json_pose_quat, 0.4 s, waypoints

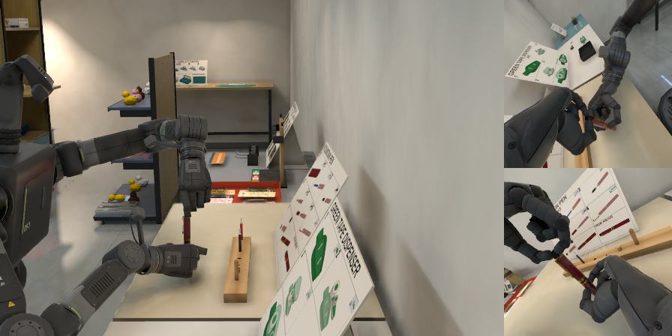R 472 26 50, 5 95 -29, 100 -7 -3, 2, tips 18 34 106, 19 58 107, 7 45 63, -10 43 56, -22 41 51. L 476 13 141, -2 0 -100, -16 99 0, 2, tips 18 -34 106, 18 -58 108, 6 -45 63, -10 -42 56, -22 -41 51. Base. Camera 673 -1421 582, -3 98 -22, 100 3 -1
{"right": {"position": [0.472, 0.026, 0.050], "rotation": [0.415, -0.594, -0.543, -0.425], "gripper": 0.002, "thumb": [0.018, 0.034, 0.106], "index": [0.019, 0.058, 0.107], "middle": [0.007, 0.045, 0.063], "ring": [-0.010, 0.043, 0.056], "little": [-0.022, 0.041, 0.051]}, "left": {"position": [0.476, 0.013, 0.141], "rotation": [0.010, 0.079, -0.997, -0.001], "gripper": 0.002, "thumb": [0.018, -0.034, 0.106], "index": [0.018, -0.058, 0.108], "middle": [0.006, -0.045, 0.063], "ring": [-0.010, -0.042, 0.056], "little": [-0.022, -0.041, 0.051]}, "base": [0.000, 0.000, 0.000]}

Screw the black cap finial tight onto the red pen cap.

{"right": {"position": [0.471, 0.027, 0.047], "rotation": [0.414, -0.594, -0.543, -0.424], "gripper": 0.000, "thumb": [0.019, 0.054, 0.095], "index": [0.023, 0.039, 0.094], "ring": [-0.010, 0.042, 0.057], "little": [-0.021, 0.040, 0.052]}, "left": {"position": [0.474, 0.010, 0.139], "rotation": [0.009, -0.356, -0.934, 0.002], "gripper": 0.000, "thumb": [0.018, -0.040, 0.103], "index": [0.019, -0.052, 0.104], "middle": [0.007, -0.045, 0.063], "ring": [-0.011, -0.042, 0.057], "little": [-0.021, -0.041, 0.051]}}
